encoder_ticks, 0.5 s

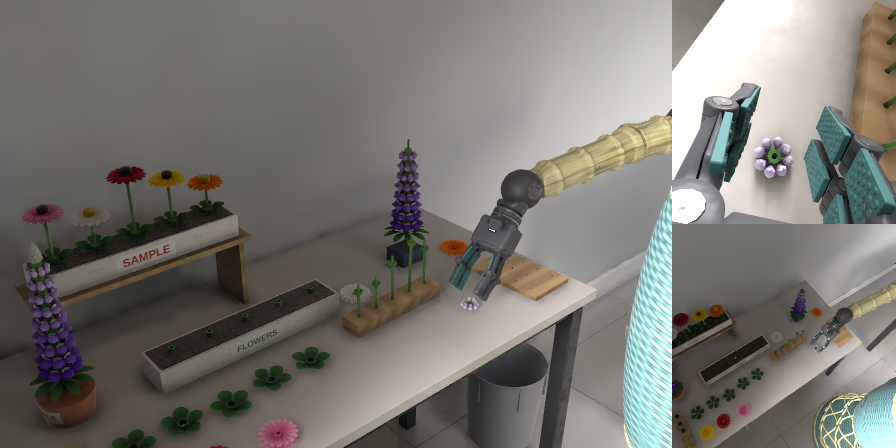R joints 89 81 81 138 98 40 -23, 523 -194 60, 22 67 -71, 95 -31 0, 49. Torso joints 494. Camera 155 1092 863, 42 -79 -45, -89 -46 -2
3058,2973,2971,3620,3165,2507,1789,49,494

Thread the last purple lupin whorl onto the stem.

3048,2971,2959,3616,3145,2491,1795,49,494
